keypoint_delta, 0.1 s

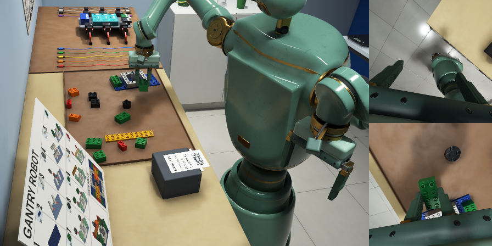R -97 670 1220, -1 100 -1, -98 -1 -19, 31. L 314 506 565, 0 100 0, -65 0 76, 110. Base. Camera 1563, 5 57 82, 100 -9 0

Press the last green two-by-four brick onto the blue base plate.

R503491565470500495531501503 L500500500 B500500500
